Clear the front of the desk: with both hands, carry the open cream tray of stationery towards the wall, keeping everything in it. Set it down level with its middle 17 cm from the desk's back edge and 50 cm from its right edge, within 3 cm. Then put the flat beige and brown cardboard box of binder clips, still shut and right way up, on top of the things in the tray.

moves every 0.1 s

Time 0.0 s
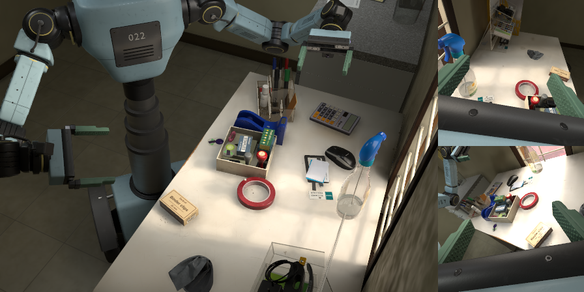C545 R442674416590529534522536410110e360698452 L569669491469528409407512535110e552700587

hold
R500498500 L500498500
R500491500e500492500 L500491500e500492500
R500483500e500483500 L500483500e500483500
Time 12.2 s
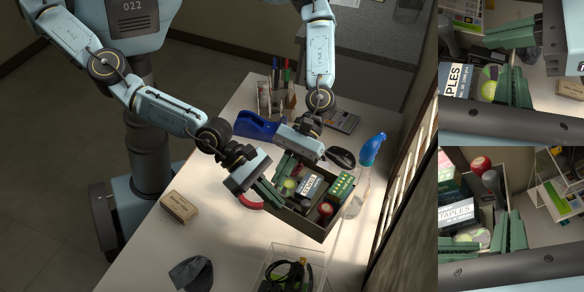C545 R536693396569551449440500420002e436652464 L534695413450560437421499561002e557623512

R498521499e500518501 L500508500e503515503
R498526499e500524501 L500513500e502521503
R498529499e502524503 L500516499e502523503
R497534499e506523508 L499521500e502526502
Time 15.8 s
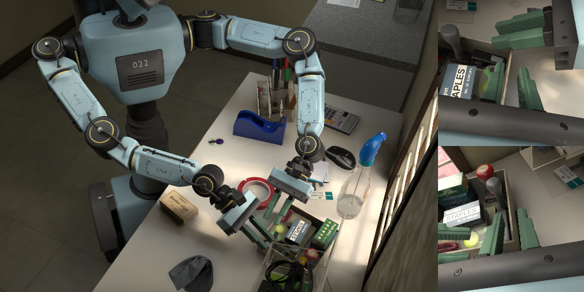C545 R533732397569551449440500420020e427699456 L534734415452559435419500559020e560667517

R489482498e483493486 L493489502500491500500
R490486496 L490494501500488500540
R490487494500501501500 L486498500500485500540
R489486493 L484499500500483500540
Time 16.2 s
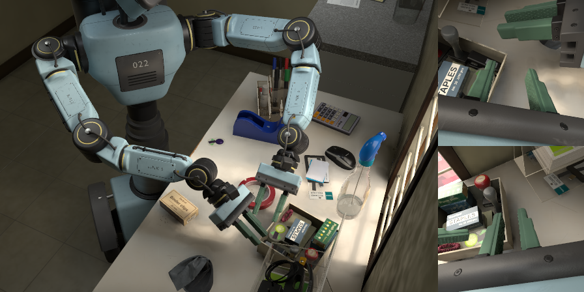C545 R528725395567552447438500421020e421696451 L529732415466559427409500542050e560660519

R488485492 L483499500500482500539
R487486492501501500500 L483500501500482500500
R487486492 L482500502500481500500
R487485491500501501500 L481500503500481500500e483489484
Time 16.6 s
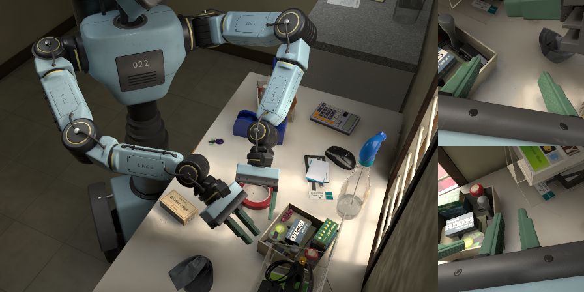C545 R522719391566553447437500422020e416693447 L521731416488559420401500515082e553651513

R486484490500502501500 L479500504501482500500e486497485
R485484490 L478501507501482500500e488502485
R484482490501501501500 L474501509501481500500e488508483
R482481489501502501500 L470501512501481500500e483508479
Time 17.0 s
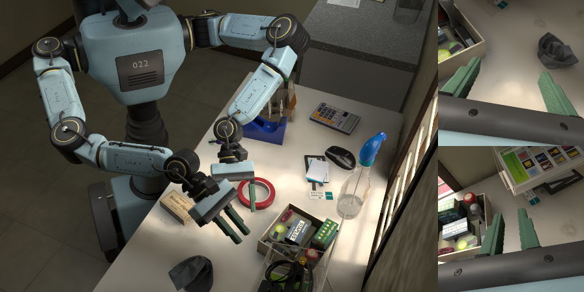C545 R515711387564554446435500424020e411690444 L510732419511561421401500486082e547651506

R482480488 L468501514501482500500e474503475
R480478486500502501500 L466500516501482500500
R480478487501502501500 L464500517501482500500
R481477487501502501500 L463501518500481500500
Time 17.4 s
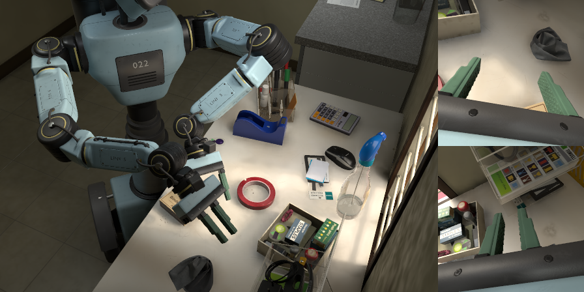C545 R507702381562555444433500426020e405685441 L495731426532562428408501460082e534652495

R479477486 L462502518499481500500
R479477486501502501500 L463502518498482500500
R479478487 L463502519497482499500
R481478488501502501500 L465502518498483499500
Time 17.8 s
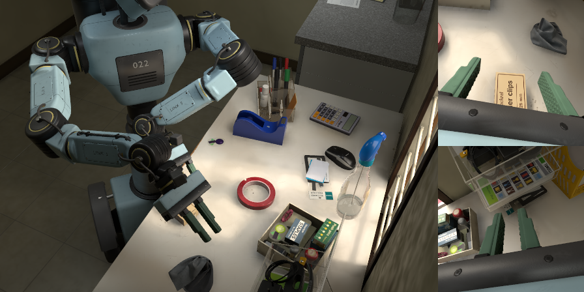C545 R498692375560557444431500427020e400679439 L478732434552559438423500436082e514657484

R484483490 L472502514499487499500
R490488493500501500500 L481501510499491499500
R496495496 L490501505
L497501501499499500500
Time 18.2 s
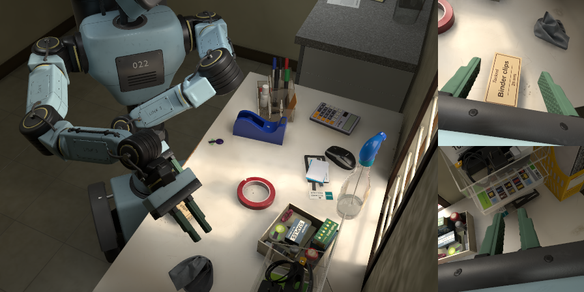C545 R494687372559557443430500428020e398676439 L471733438559558444431500428082e502662480

R500500500 L501500500
L501500500500500500500
L500501499500500500497
L503507498
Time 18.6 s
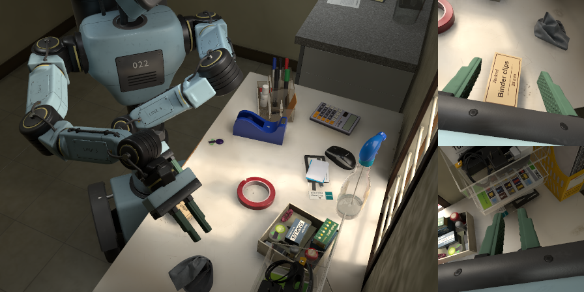C545 R494687372559557443430500428020e398676439 L471733438559557443431500427079e502662480

L505514496500501500497
L507520494
L508524494501500500497
L507523495
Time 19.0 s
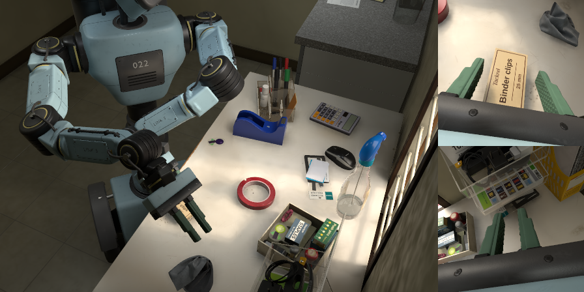C545 R494687372559557443430500428020e398676439 L474742436559558444431500428074e503667479

L505520496500501500497
L503516497e497506499
L502512498500500500497e496505499
L501506499
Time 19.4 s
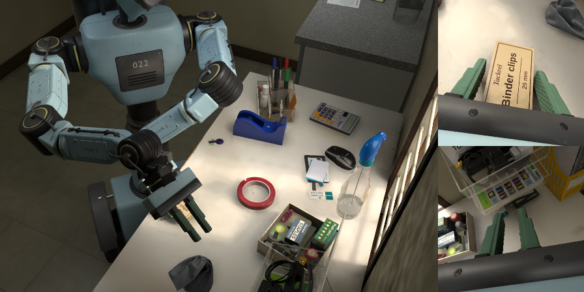C545 R494687372559557443430500428020e398676439 L476749434559558443430500428068e502671479

hold
R500500500
L499500500500500500497
hold
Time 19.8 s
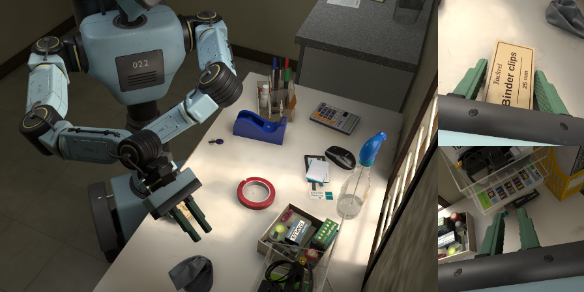C545 R494687372559557443430500428020e398676439 L476749434559558443430500428065e502671479

L500500500500500500497
hold
L500500500500500500497
hold
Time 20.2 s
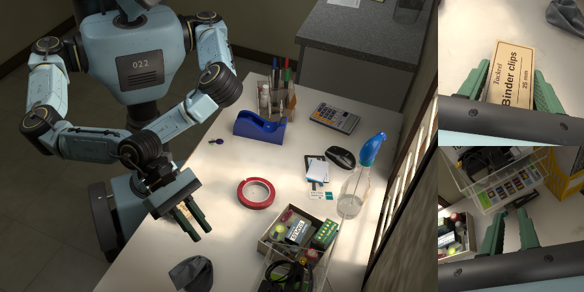C545 R494687372559557443430500428020e398676439 L476749434559558443430500428059e502671479

L500500500500500500497
hold
L500500500500500500497
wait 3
L504490499
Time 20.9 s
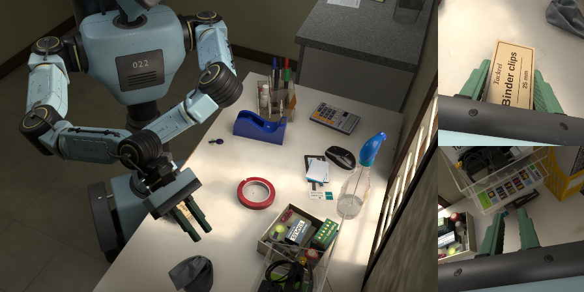C545 R494687372559557443430500428020e398676439 L476749434559558443430500428056e502671479

L508480498
L512470498500499500500
L516466498
L524467495500499500500
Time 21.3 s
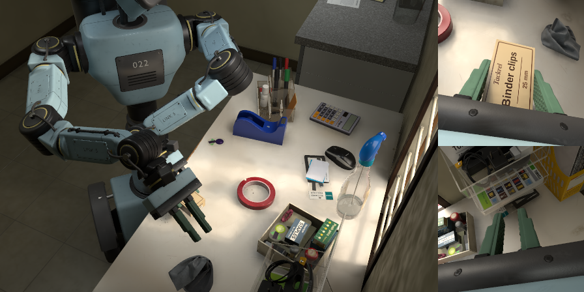C545 R494687372559557443430500428020e398676439 L482735433559558444431500428056e508663481

L532472493500498500500
L540479492500497500500
L546486491500497500500
L550490490500497500500e531489516
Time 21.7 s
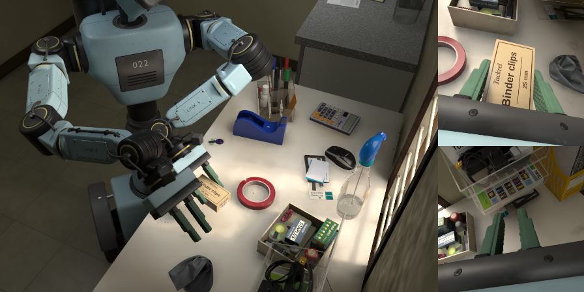C545 R494687372559557443430500428020e398676439 L501727430561558446434500425056e522655487

L551493490500497499500e529492516
L550493489499497499500e528493517
L550495490500497500500
L550495489500498500500e530504518
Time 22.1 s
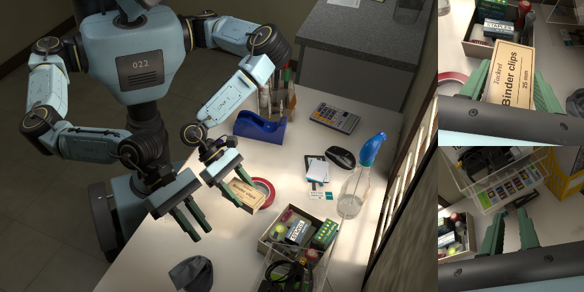C545 R494687372559557443430500428020e398676439 L523724425564557449437501422056e534652494

L548496488500498500500e530512517
L541499488500498500500
L533502489
L527504488500499500500e512513506
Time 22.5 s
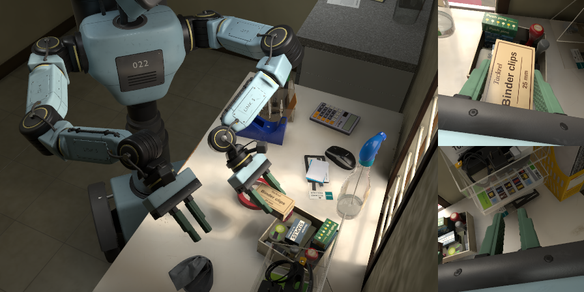C545 R494687372559557443430500428020e398676439 L540725420565558450439501421056e543656500

L525507487e510518503
L524509485
L521510484
L516508486
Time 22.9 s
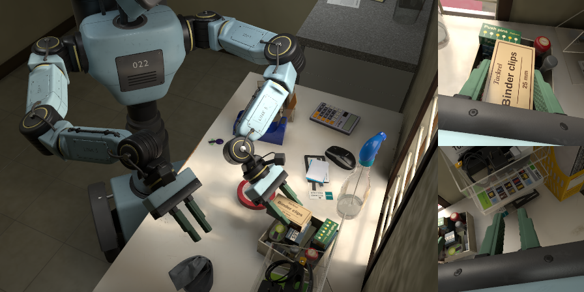C545 R494687372559557443430500428020e398676439 L550729414565558451440501420056e546663501

L511507491
L506503496
L502501499
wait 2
L500501500
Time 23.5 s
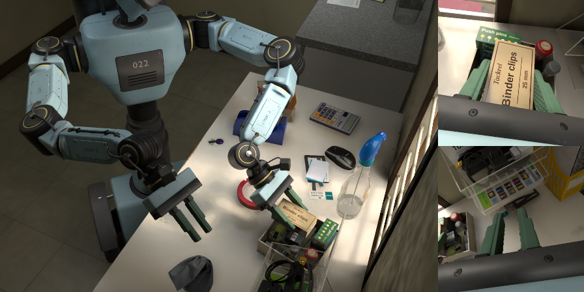C545 R494687372559557443430500428020e398676439 L552730412565558451439500420056e546665500

L501503499
L501505499
L501505499
L502505499
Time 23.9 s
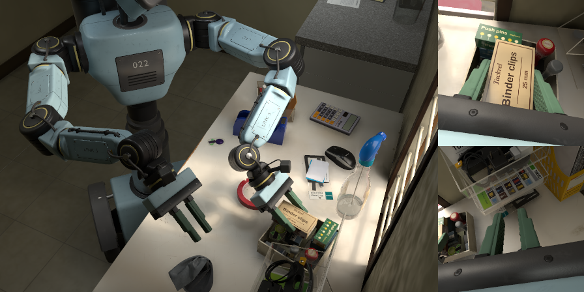C545 R494687372559557443430500428020e398676439 L553732412565558451439500420056e546666500

L502505499
L501505499
L500505500
L500506500
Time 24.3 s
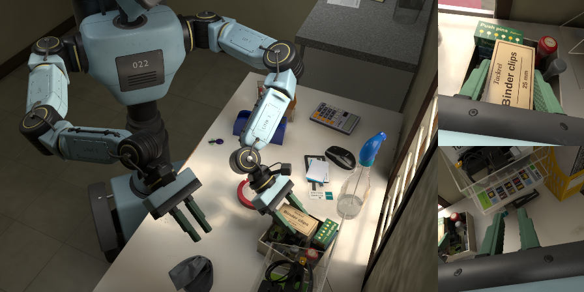C545 R494687372559557443430500428020e398676439 L553734411565558451439500420056e545667499

L500506500
L500505500
L500505500
L500506500
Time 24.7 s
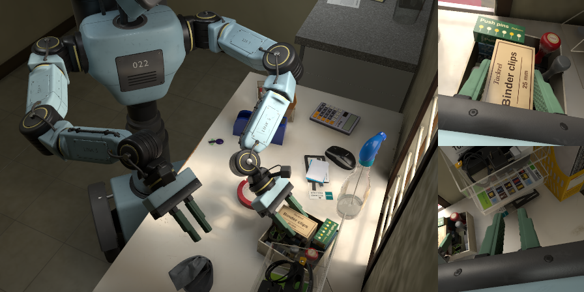C545 R494687372559557443430500428020e398676439 L553736411565557451439500420056e545669499

L500500500
hold
hold
hold
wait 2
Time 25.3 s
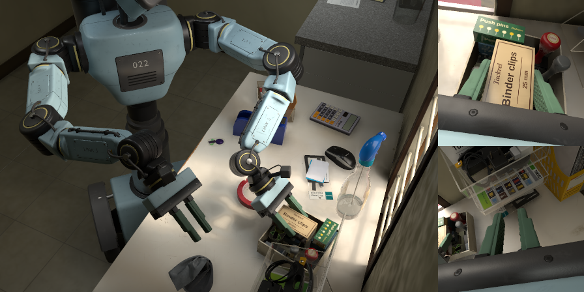C545 R494687372559557443430500428020e398676439 L553736411565558451439500420056e545669499

L500500500500500500514
hold
hold
hold
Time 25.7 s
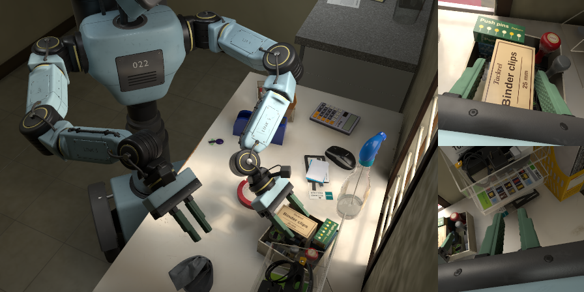C545 R494687372559557443430500428020e398676439 L553736411565558451439500420070e545669499

L499496501
L495488504
L491481507500500500520
L487477510
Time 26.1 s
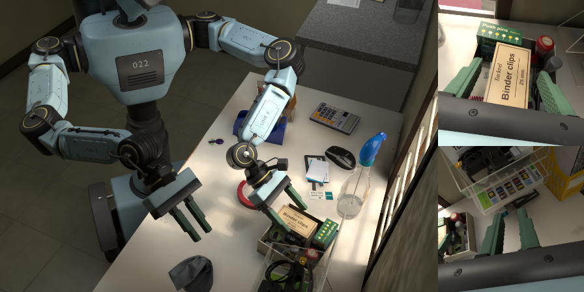C545 R494687372559557443430500428020e398676439 L551730414565558451439500420085e546666500

L482477514
L475477519
L470478524
L468478526e497480504
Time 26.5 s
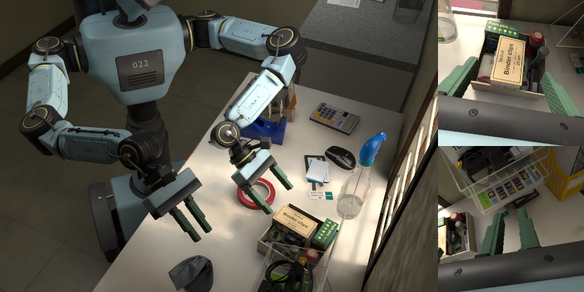C545 R494687372559557443430500428020e398676439 L539720423565558450439500421090e547659503

L470480524
L476484519
L484490513
L492496505
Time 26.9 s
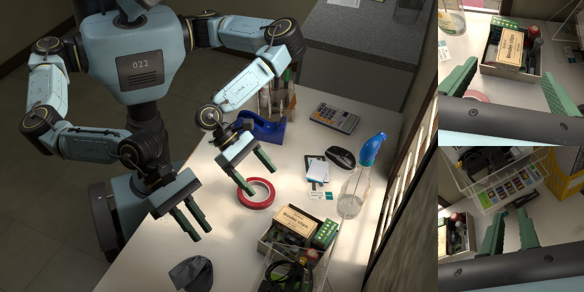C545 R494687372559557443430500428020e398676439 L530713430565557450439500421090e545653504

hold
hold
hold
L500500500
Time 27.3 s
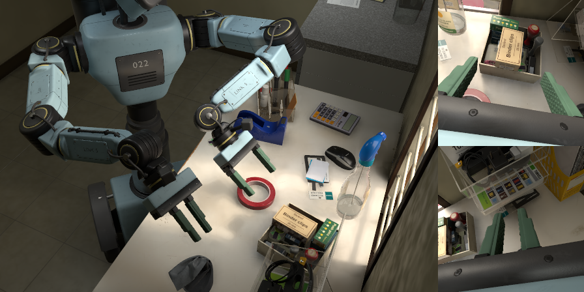C545 R494687372559557443430500428020e398676439 L530714430565558451439501420090e545653503

hold
hold
hold
hold
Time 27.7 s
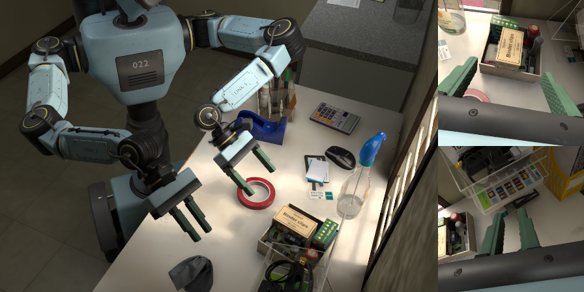C545 R494687372559557443430500428020e398676439 L530713430565558451439501420090e545653503

done
